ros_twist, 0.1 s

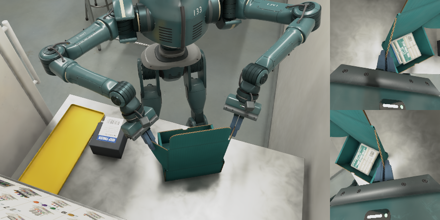R 548 -194 200, 43 32 -85, 60 -80 0, 2. L 553 83 199, 41 -33 -85, -61 -79 1, 2. Base. Camera 1003 -238 1005, -59 11 -80, 20 98 -1

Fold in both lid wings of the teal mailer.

right_twist: {linear: {x: -0.026, y: 0.050, z: 0.000}, angular: {x: 0.00, y: 0.00, z: -0.72}}
right_gripper: {position: 0.003}
left_twist: {linear: {x: -0.028, y: -0.049, z: 0.000}, angular: {x: 0.02, y: 0.00, z: 0.72}}
left_gripper: {position: 0.003}
cmd_vel: {linear: {x: 0.000, y: 0.000}, angular: {z: 0.00}}
